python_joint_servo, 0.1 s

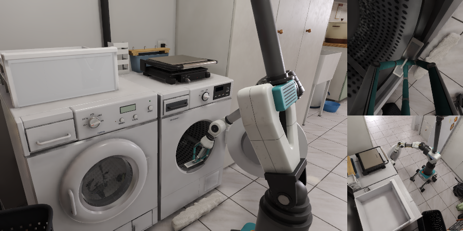R joints 73 65 -97 73 -86 20 14, 639 -411 344, 40 15 -91, -91 21 -36, 3, tips 0 -10 200, 5 5 199, -5 5 199. Torso joints 101. Camera -99 724 1215, 59 -71 -38, -77 -64 3
arm.servo_j([1.274, 1.130, -1.696, 1.279, -1.501, 0.353, 0.250])
arm.gripper.move(0.003)
arm.move_thumb(0.000, -0.010, 0.200)
arm.move_index(0.005, 0.005, 0.199)
arm.move_middle(-0.005, 0.005, 0.199)
torso.move(0.101)

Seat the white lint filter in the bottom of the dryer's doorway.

arm.servo_j([1.238, 1.100, -1.684, 1.231, -1.460, 0.326, 0.200])
arm.gripper.move(0.000)
arm.move_thumb(0.000, -0.003, 0.197)
arm.move_index(-0.001, -0.001, 0.196)
arm.move_middle(0.001, -0.001, 0.196)
